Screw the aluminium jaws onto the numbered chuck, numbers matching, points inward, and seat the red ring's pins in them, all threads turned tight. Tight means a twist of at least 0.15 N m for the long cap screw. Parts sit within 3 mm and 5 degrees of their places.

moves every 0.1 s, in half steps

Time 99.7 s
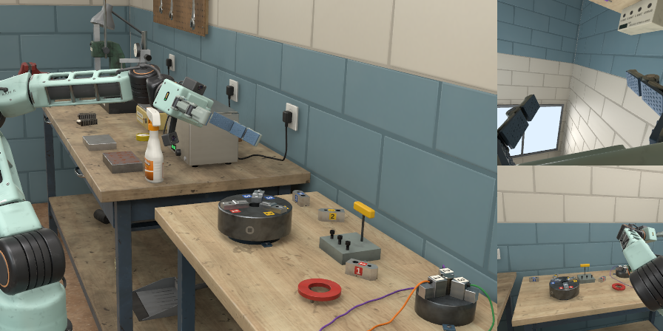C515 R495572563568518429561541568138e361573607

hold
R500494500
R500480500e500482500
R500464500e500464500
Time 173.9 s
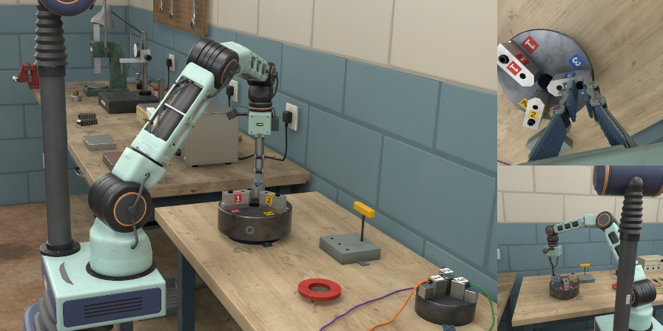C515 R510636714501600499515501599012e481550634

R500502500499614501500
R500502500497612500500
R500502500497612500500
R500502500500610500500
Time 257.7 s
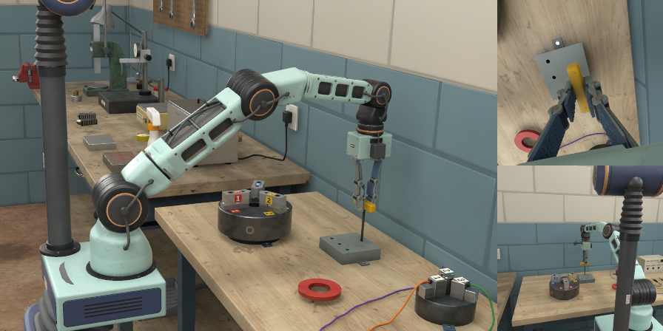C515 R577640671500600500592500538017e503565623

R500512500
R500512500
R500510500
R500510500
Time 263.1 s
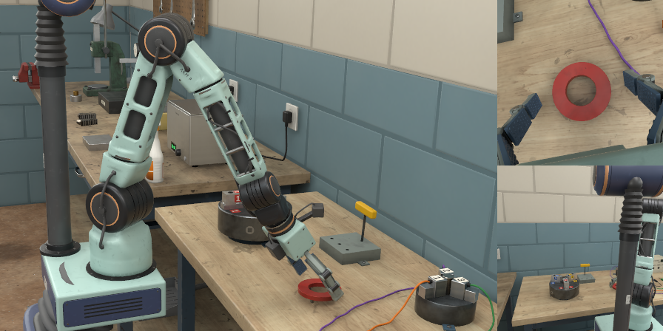C515 R542665603549583526546500411131e461533588

R500500500500500500460
R500500500500500500460
R500500500500500500460
R500500500500500500460
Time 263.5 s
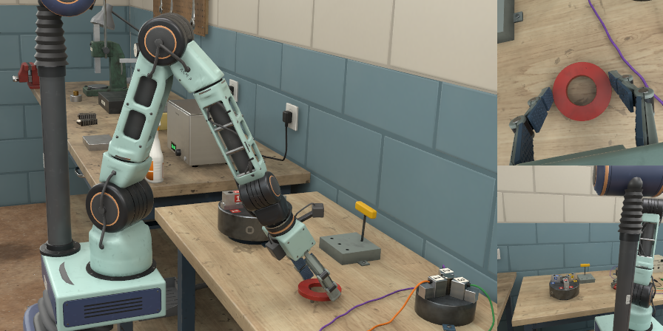C515 R542665603549583526546500411096e461533588

R501500499500500500490
R501500499500500500490
R500500500500500500490
R500500500
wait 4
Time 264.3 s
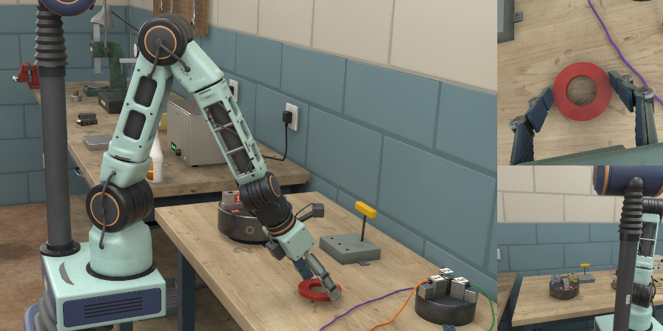C515 R542665603549583526546500411095e461533588

R500466503
R497432511499496501500
R486418532496486504500
R479420554494476505500
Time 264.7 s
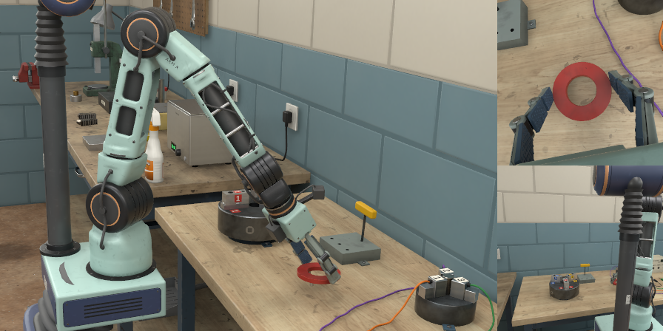C515 R541654606547584527551499414095e450530594

R472436574493468507500
R465456589491462508500
R464466595493458507500
R466466596494456505500
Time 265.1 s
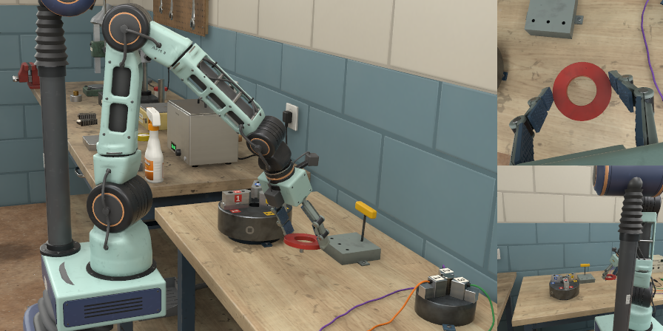C515 R535643625534588532572497431095e440529599

R466464596497456506500
R464466597498456507500
R466466596500456506500
R466466596503456503500
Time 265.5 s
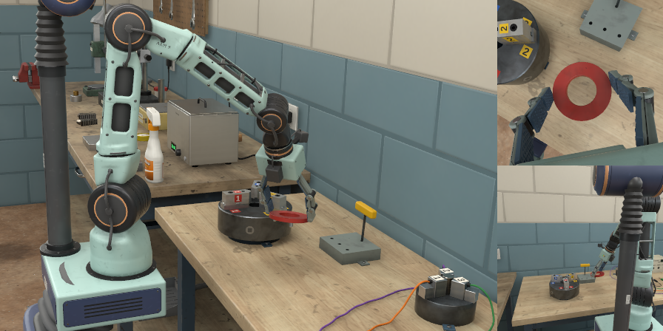C515 R527636646518591538591500459095e441529600

R466466596506456503500
R464466595506456503500
R467466595507456502500
R466466596510458502500
